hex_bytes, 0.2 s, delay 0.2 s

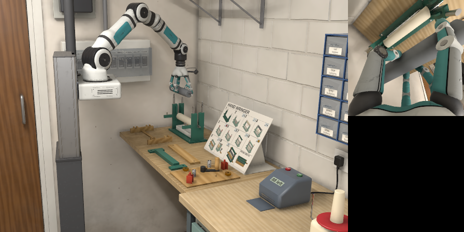R 40 467 2480, -1 100 0, -90 -1 -43, 42, tips 0 -29 146, 92 -31 144, 16 24 146, -16 24 146, -92 -32 144. Base. Camera 1598, 0 25 97, 100 -1 0

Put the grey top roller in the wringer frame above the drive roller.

84577B9C1800800800D3E80080080080080080080E7F280D800800800800800800800800800
